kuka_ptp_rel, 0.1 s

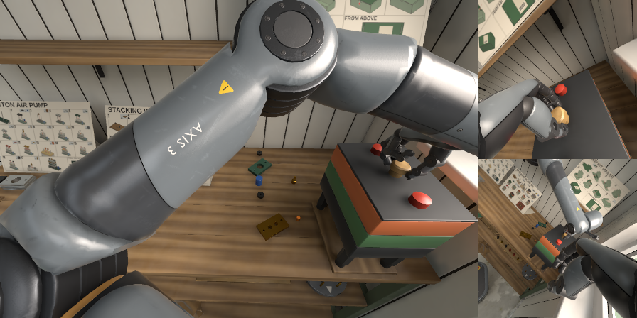R joints -35 77 91 137 132 -94 3, 290 -319 439, 1 0 -100, 77 64 1, 24, tips 16 26 124, 25 67 124, 6 67 125, -13 40 66. L joints 123 12 -99 72 98 -96 125, 579 -117 313, 0 3 -100, -66 -75 -3, 31, tips 17 -22 124, 26 -70 125, 6 -69 125, -13 -40 67. Torso joints 706. Base. Head 30 42. Camera 123 42 618, 64 37 -67, 50 -87 0

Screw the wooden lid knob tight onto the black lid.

R: PTP_REL {A1 0.01, A2 0.15, A3 0.03, A4 0.04, A5 0.01, A6 0.07, A7 0.15}
R: GRIP(24.0)
L: PTP_REL {A1 0.39, A2 3.26, A3 -0.36, A4 5.41, A5 -2.49, A6 4.32, A7 -3.47}
L: GRIP(13.9)
L: SET_thumb({thumb_x 2.0, thumb_y -11.7, thumb_z -3.1})
L: SET_index({index_x -1.1, index_y 7.2, index_z -1.7})
L: SET_middle({middle_x 0.0, middle_y 5.6, middle_z -1.7})
L: SET_ring({ring_x 0.1, ring_y 0.0, ring_z -3.1})
